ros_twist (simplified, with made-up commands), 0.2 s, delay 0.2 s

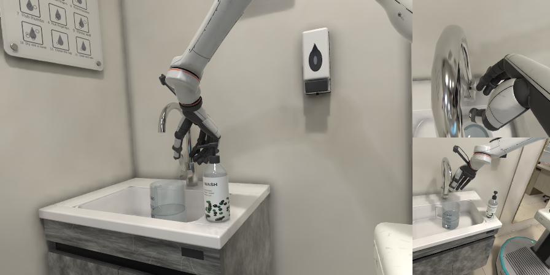R 686 -402 242, 52 -7 -85, -36 -92 -14, 46, tips 21 33 176, 30 100 178, 6 100 178, -18 100 173, -39 103 155. Camera 225 355 350, 45 -89 -6, -89 -45 -6

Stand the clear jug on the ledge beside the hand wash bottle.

twist: {linear: {x: -0.043, y: 0.089, z: -0.013}, angular: {x: -0.03, y: 0.08, z: -0.08}}
gripper: {position: 0.099}
thumb: {thumb_x: -0.001, thumb_y: -0.060, thumb_z: 0.000}
index: {index_x: 0.000, index_y: 0.057, index_z: 0.000}
middle: {middle_x: 0.000, middle_y: 0.054, middle_z: 0.000}
ring: {ring_x: 0.000, ring_y: 0.064, ring_z: 0.000}
little: {little_x: 0.001, little_y: 0.048, little_z: -0.004}
